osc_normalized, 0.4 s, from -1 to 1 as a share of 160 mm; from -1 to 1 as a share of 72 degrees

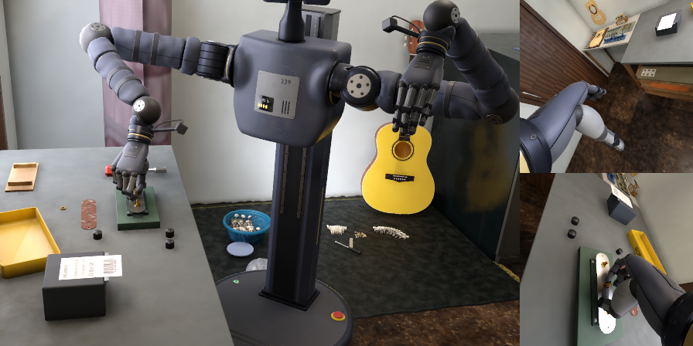R 468 -208 37, -1 -1 -100, 98 21 -1, 7, tips 18 31 106, 18 63 108, 6 44 72, -10 40 63, -22 40 56. L 374 410 346, 0 0 -100, -100 0 0, 96, tips 15 12 123, 21 -106 124, 4 -106 125, -13 -107 122, -28 -104 102. Camera 1607 669 740, -83 -39 -40, -45 89 6

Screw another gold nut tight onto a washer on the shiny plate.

[-0.001, 0.011, -0.002, -0.004, 0.003, 0.390, 0.86, 0.000, 0.000, 0.000, 0.000, 0.000, 0.000, 0.000, 0.000, 0.014, 0.001, -0.003, 0.015, 0.008, -0.001, 0.022, 0.000, 0.000, 0.000, 0.000, 0.000, 0.000, -1.00, 0.000, 0.000, 0.000, 0.000, 0.000, 0.000, 0.000, 0.000, 0.000, 0.000, 0.000, 0.000, 0.000, 0.000, 0.000]
